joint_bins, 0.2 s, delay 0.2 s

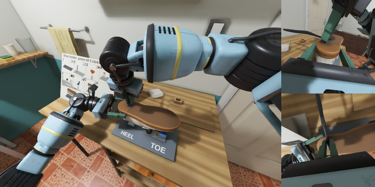R joints 139 8 -96 89 -87 89 108, 524 12 178, 24 -9 -97, -46 -89 -3, 12. L joints 70 22 -31 86 -59 76 -70, 516 33 140, -22 -98 -1, -97 22 -2, 76. Torso joints 356. Base. Camera 216 -7 467, 77 -7 -64, -8 -100 0

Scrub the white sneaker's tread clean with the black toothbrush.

128 128 129 132 128 128 131 0 128 128 128 128 128 128 128 153 128 128 128 128
